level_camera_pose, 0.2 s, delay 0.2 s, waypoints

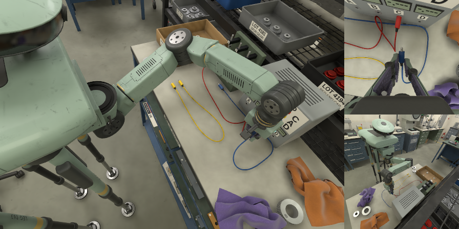R 315 563 293, 15 98 11, 58 1 -81, 13. Base. Camera 651, 5 84 55, 100 -6 0
R579641323515598511558501419013 B500500500

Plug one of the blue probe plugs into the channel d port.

R595650323519598509542500409000 B499500500
